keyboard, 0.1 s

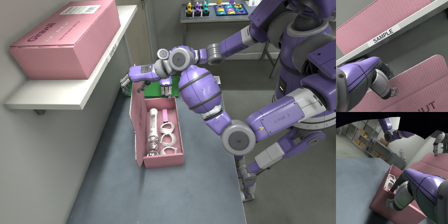R -35 660 730, 3 94 -34, 7 -34 -94, 10, tips 15 29 123, 16 65 124, 6 44 73, -10 40 65. L -154 430 532, -43 89 11, 90 43 7, 26, tips 15 -28 123, 21 -69 124, 4 -70 125, -13 -70 121. Base. Camera 1552, -5 73 68, 100 6 0

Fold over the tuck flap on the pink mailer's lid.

R> f2 s1 z2 thumb -1 -9 1 index -2 6 1 middle 0 0 1 L> a1 f2 l1 x3 thumb 0 -8 -2 index 0 2 -1
